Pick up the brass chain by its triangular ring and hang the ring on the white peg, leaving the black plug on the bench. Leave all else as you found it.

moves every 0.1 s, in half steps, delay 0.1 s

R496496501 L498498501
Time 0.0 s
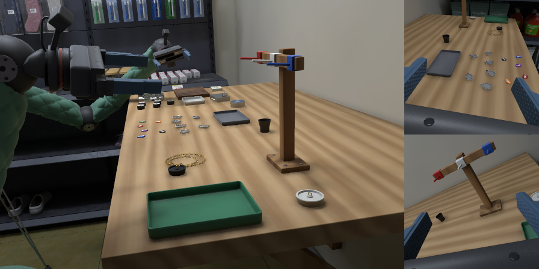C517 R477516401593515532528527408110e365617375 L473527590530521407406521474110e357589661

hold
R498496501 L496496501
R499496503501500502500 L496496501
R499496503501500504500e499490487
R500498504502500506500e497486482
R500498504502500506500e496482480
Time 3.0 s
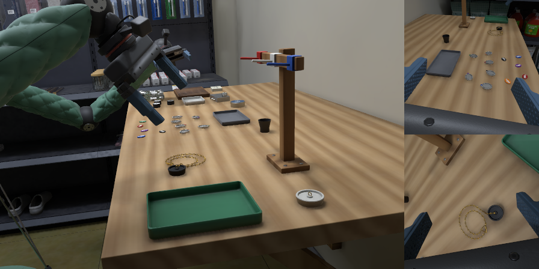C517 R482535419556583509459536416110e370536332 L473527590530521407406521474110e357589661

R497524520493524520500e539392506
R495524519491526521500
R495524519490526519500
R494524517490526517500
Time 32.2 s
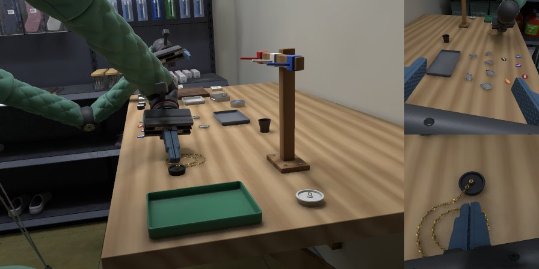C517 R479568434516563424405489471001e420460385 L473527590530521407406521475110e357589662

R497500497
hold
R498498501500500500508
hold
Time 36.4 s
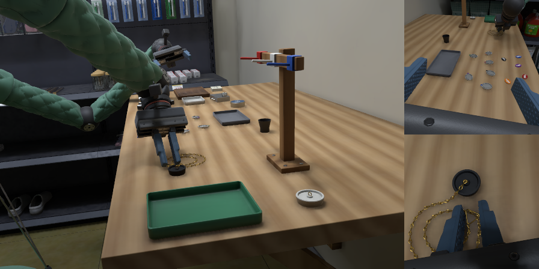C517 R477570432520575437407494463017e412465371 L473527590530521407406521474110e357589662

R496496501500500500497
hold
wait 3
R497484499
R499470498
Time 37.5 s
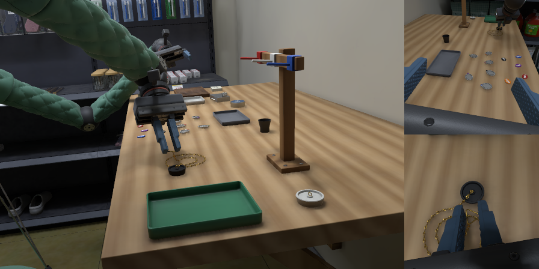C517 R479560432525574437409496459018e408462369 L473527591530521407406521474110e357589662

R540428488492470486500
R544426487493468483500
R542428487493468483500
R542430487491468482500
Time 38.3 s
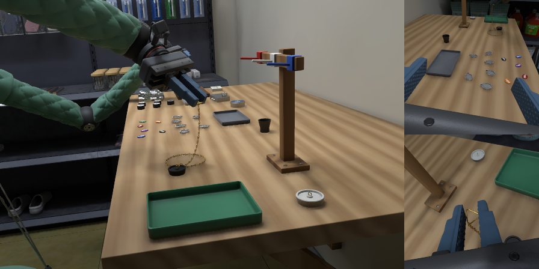C517 R498532427567557452438508422017e390464354 L473527590530521407406521475110e357589661

R529454491491468484500
R529458493493468481500
R527466491493468481500
R523470493491468484500
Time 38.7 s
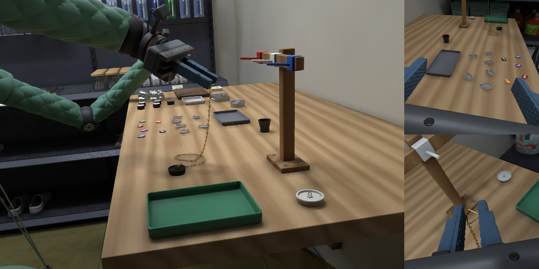C517 R503525425581547465456509411017e384471347 L473527590530521407406521474110e357589662

R521472494491468484500e475564465
R521472494493468483500e474566467
R521474494493468483500e475564471
R519472494493468483500e473528481
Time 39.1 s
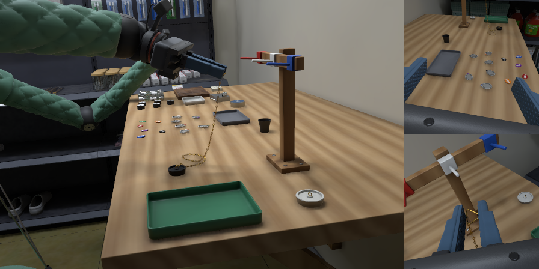C517 R509520423593535485482507402017e375489337 L473527590530521407406521474110e357589662

R517474495493470483500e473504487
R513476495492474486500e480498493
R513480495494476490500
R513482495496478491500
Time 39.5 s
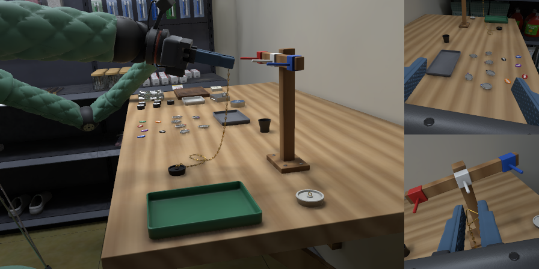C517 R513516423597526501500503400017e370487335 L473527591530521407406521474110e357589662

R510484498496482491500
R508486499497486493500
R504488499498490494500
R502490499499492496500e507526495
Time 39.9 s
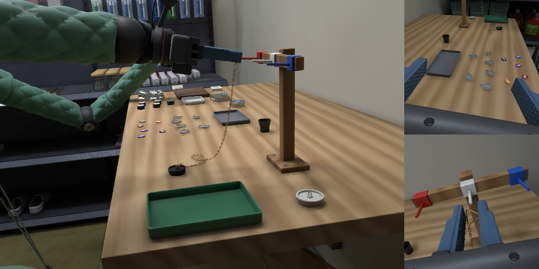C517 R516514422597521512512501401017e366487334 L473527590530521407406521475110e357589661

hold
R498496501499498498500
hold
hold
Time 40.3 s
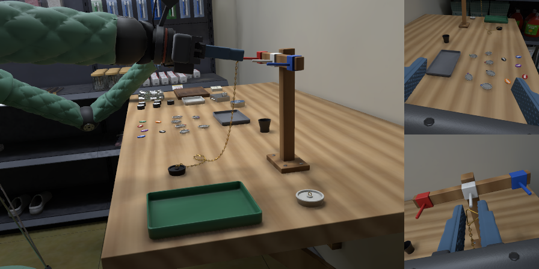C517 R516513422597519515515500401017e366488333 L473527590530521407406521474110e357589661

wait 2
R496496500
hold
R505496502e524534501
R515498505e532556498
R520502503e536568498
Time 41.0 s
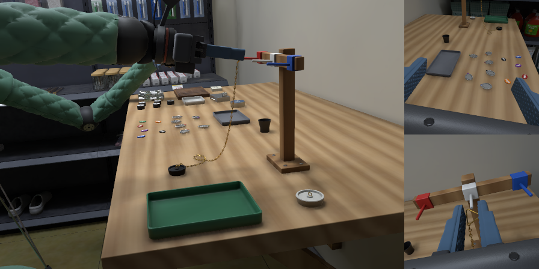C517 R517513422597519515515500401017e366490333 L473527591530521407406521474110e357589662

R518502501e532570498
R514498503 L496496501
R512496504
R512496504
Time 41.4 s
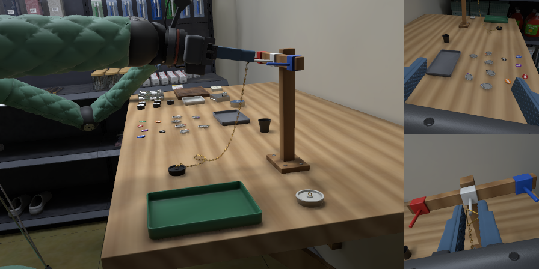C517 R522514423597519515515500401017e372501333 L473527590530521407406521474110e357589662

R512500504
R512500504
R513500501
R512502497
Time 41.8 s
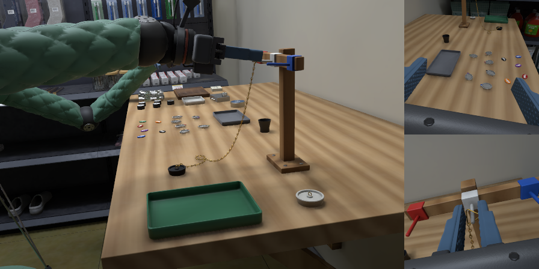C517 R526514424597519515515500401017e375509334 L473527591530521407406521474110e357589662

R508500499e535630518
R503498501e528604517
hold
hold
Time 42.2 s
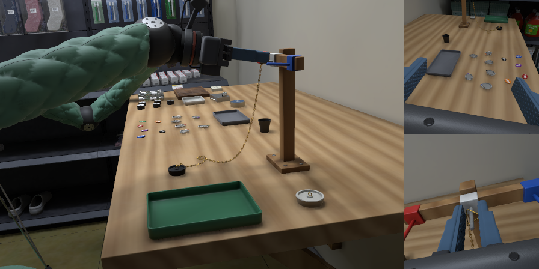C517 R529515424597519515515500401017e380527335 L473527590530521407406521474110e357589662

hold
hold
hold
R493498494
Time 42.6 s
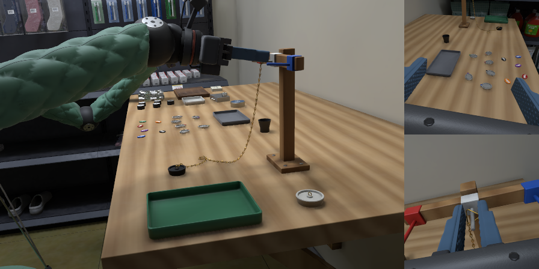C517 R528515424597519515515500401017e380528336 L473527591530521407406521474110e357589662

hold
R491498495
hold
hold
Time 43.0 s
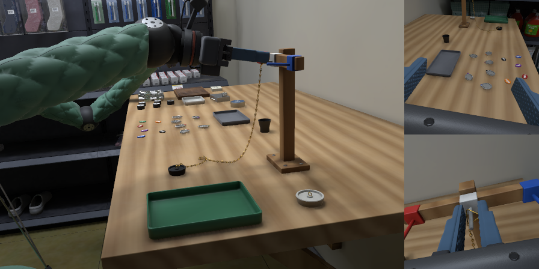C517 R528515423597519515515500401017e380526335 L473527591530521407406521474110e357589662

hold
hold
hold
R492496497500500500523
hold
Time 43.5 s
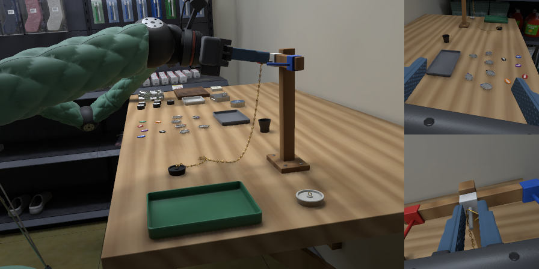C517 R528515423597519515515500401017e380525335 L473527591530521407406521474110e357589662

hold
hold
R493496499e509520505
R484494504e499478498 Le505502496
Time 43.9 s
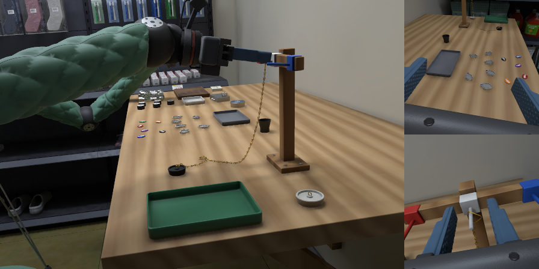C517 R528515423597519515515500401040e379525335 L473527591530521407406521474110e357589662

R471492497e483428490
R454488488e460404486
R445488487501500502500e455404490
R439486488499500507500
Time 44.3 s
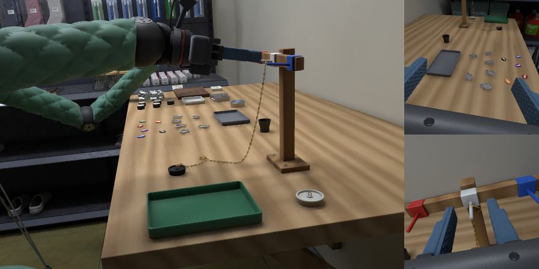C517 R522514423597519514515500401040e374508333 L473527591530521407406521474110e357589662

R436482491497500514500
R443478493498500516500
R453476495499500518500e467412513
R460478497498500516500
